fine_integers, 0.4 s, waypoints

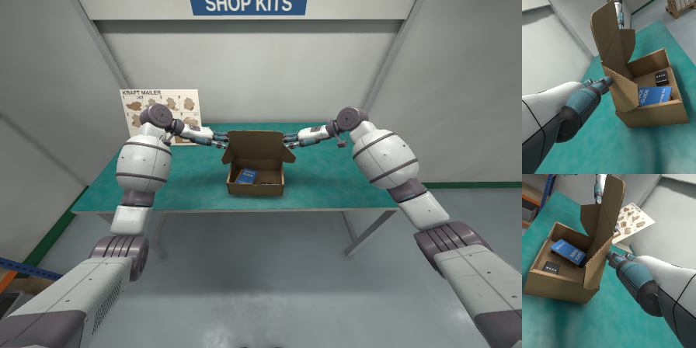R 783 -185 927, 8 10 -99, 44 89 12, 34, tips 71 129 92, 38 177 119, 6 189 126. L 782 229 932, 8 -9 -99, -43 89 -11, 35, tips 73 -128 92, 38 -177 119, 6 -189 126. Base. Head 0 48. Camera 187 0 1457, 67 0 -74, 0 -100 0
78306,-18522,92708,6960,29981,1728,3397,7085,12875,9183,3764,17697,11929,638,18927,12627,78189,22858,93214,-6883,30025,-1622,3491,7295,-12793,9165,3783,-17710,11917,637,-18937,12558,0,0,0,-5,8360

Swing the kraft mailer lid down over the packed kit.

77307,-16722,92308,6926,30005,1709,3450,7361,12765,9178,3741,17736,11954,640,18938,12615,77788,21858,93014,-6685,30139,-1558,3503,7339,-12806,9176,3797,-17680,11927,623,-18926,12615,14,-6,2,-5,8336
